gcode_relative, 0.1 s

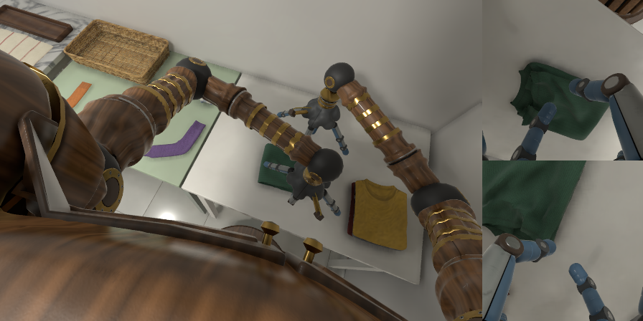R 621 -61 133, -11 0 -99, 96 -26 -10, 33, tips 0 -26 179, 146 0 157, 0 27 179, -146 0 158. L 393 -83 134, 11 1 -99, -96 26 -10, 33, tips 0 26 179, 146 0 158, 0 -26 179, -144 0 160. Base. Camera 93 21 916, 38 15 -91, 37 -93 0

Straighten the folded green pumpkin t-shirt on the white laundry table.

T1 G91 G1 X-0.3 Y1.9 Z0.3 A-0.2 B-0.1 C0.2 S29.7
T1 M100 (middle) 0.0 -1.1 0.0
T2 G91 G1 X0.1 Y2.1 Z-0.1 A0.0 B0.0 C0.3 S30.7
T2 M100 (thumb) 0.0 -1.1 -0.4
T2 M100 (index) -1.8 0.0 0.9
T2 M100 (middle) 0.0 1.6 -0.5
T2 M100 (ring) 1.4 0.0 1.3
